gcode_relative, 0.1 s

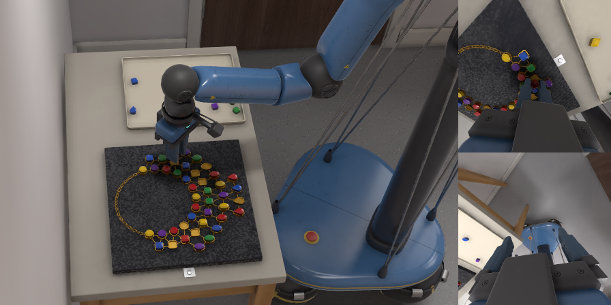R 532 11 141, 0 0 -100, 0 -100 0, 94. L 383 504 55, 0 0 -100, -18 -98 0, 17. Base. Camera -69 1438 1387, 21 -58 -79, -90 -44 9

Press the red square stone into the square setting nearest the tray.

T2 G91 G1 X0.0 Y0.0 Z0.0 A0.0 B0.0 C0.0 S0.0
